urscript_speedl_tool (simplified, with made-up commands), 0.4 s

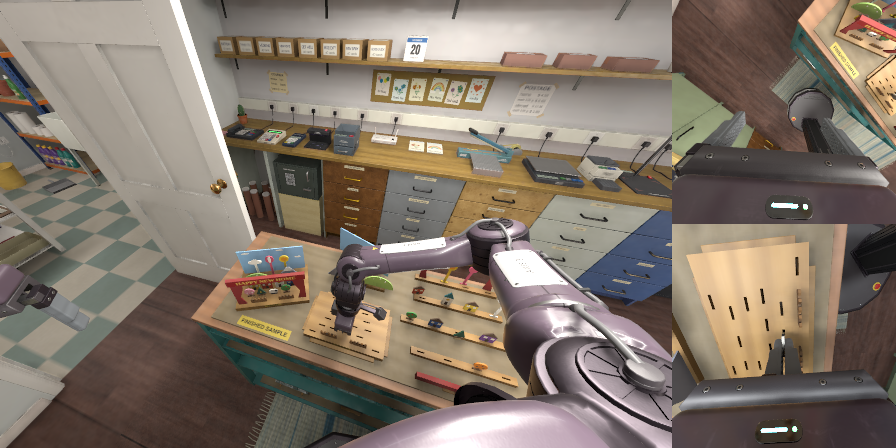R 37 702 314, 0 100 0, -29 0 -96, 2. L -448 346 138, 0 100 0, 93 0 37, 110. Base. Head -22 42. Camera 777, 0 67 75, 100 -1 0

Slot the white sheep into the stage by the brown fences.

right: speedl(in_tool([0.000, -0.001, 0.027, -0.01, 0.00, 0.02]), a=5)
right: rq_move(255)
left: speedl(in_tool([0.000, 0.000, 0.000, 0.00, 0.00, 0.00]), a=5)
left: rq_move(0)
set_base([0.000, 0.000, 0.000])
set_head([0.00, 0.00])
